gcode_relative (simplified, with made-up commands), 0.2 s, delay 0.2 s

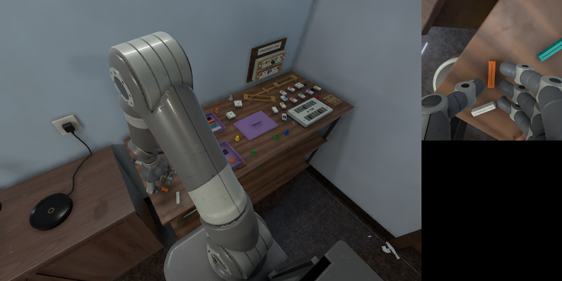R 468 78 61, 0 0 -100, 58 -81 0, 21, tips 0 -23 176, 30 20 178, 0 21 178, -30 21 178. Base. Camera 5 114 843, 54 -36 -76, -55 -83 0

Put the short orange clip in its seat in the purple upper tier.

G91 G1 X0.0 Y-1.0 Z-16.2 A0.0 B0.0 C0.0 S21.0
